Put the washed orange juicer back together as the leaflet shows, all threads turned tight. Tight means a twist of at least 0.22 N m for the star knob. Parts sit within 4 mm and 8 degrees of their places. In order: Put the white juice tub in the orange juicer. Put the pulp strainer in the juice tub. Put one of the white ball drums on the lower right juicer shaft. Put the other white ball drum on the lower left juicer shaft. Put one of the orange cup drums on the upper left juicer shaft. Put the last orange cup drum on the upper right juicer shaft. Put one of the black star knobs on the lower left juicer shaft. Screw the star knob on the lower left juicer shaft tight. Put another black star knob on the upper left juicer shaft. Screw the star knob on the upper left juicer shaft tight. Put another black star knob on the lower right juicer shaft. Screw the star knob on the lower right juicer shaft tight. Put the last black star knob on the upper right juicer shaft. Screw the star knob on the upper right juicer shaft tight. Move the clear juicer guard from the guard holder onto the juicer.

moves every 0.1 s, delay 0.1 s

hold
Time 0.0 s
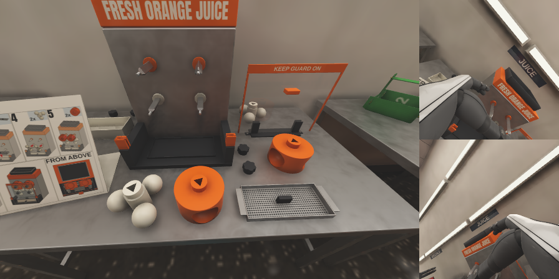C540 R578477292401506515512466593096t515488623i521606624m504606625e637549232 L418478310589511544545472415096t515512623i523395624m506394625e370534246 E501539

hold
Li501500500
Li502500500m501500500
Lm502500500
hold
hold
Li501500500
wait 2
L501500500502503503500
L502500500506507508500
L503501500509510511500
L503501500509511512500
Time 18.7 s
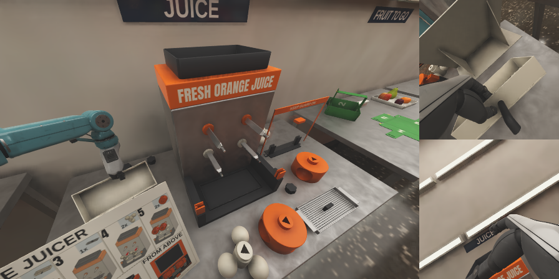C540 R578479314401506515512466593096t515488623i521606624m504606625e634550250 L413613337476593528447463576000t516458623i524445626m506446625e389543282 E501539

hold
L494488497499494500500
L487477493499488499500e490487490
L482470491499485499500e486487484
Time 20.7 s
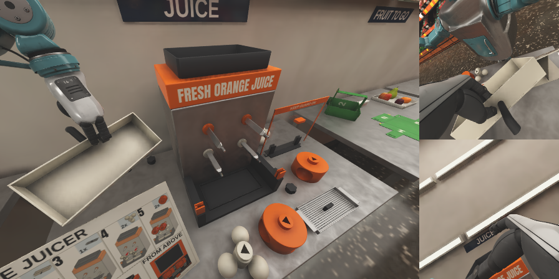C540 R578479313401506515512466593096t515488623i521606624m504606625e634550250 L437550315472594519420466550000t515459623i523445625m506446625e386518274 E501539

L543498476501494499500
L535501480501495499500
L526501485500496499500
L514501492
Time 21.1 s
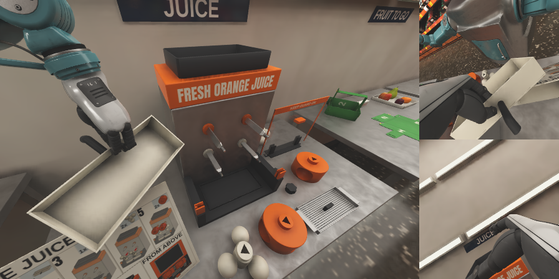C540 R578479313401506515512466593096t515488623i521606624m504606625e634549250 L454549305471594518416466543000t515459623i523445625m506446625e390513276 E501539

hold
L500500500500500499500
hold
B499499501
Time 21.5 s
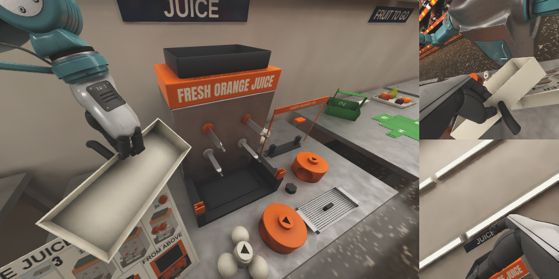C540 R578479313401506515512466593096t515488623i521606624m504606625e634549250 L458549303471594518415466541000t515459623i523445625m506446625e392512277 E501539

B496495506
B490486515
B483476525
B477466535
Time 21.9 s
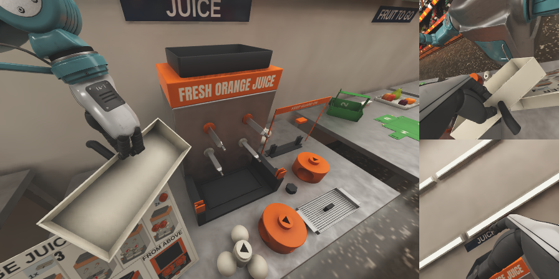C540 R578479313401506515512466593096t515488623i521606624m504606625e634549250 L458549303471594517415467541000t515459623i523445625m506446625e392512276 E501539

B472459543
B468454549
B466450552
B466448554
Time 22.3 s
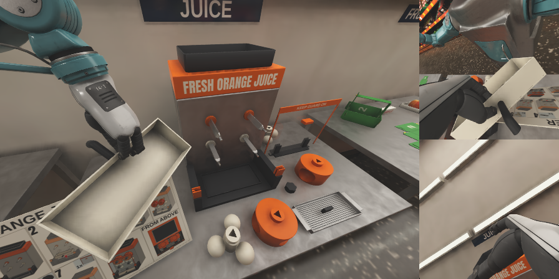C540 R578479313401506515512466593096t515488623i521606624m504606625e634549250 L458549303471594518415467541000t515459623i523445625m506446625e392513277 E501539

B466448554
B467450552
Lt500492497i498511495 B470455547
B474462540
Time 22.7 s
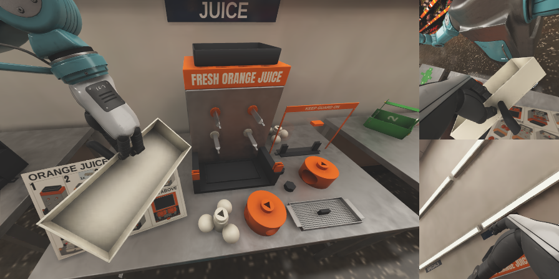C540 R578479313401506515512466593096t515488623i521606624m504606625e634549251 L458549303471594518415466541000t515459623i523445625m506446625e391513277 E501539

B479470532
B485479523
B492489513
hold
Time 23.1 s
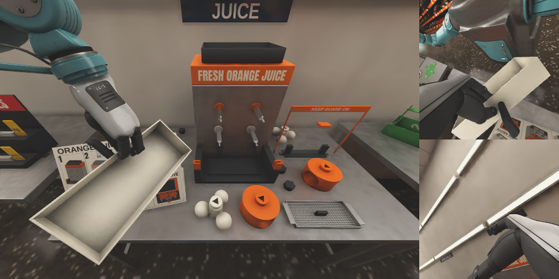C540 R578479313401506515512466593096t515488623i521606624m504606625e633550251 L458549303471594518415466541000t515459623i524446625m506446625e391513277 E501539

hold
hold
hold
hold
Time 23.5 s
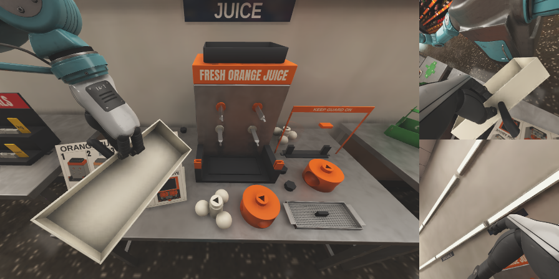C540 R578479313401506515512466593096t515488623i521606624m504606625e634549250 L458549303471594518415466541000t514459623i524446625m506446625e392512277 E501539

hold
hold
R502505503497497506500 L509508504499494497500
R504510507493494513500 L518517507498487495500
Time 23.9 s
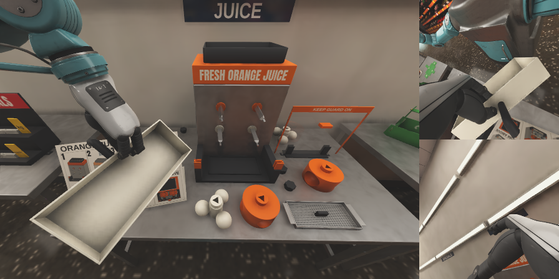C540 R578479313401506515512466593096t515488623i521606624m504606625e634549250 L458549303471594518415466541000t514459623i524446625m506446625e392512277 E501539

R505513510491493516500 L523523510498484494500
R505513509491493516500 L524524511498483493500
R504512508492493515500 L524524510498483492500
R504512508492493515500 L524525509499482492500e502506505
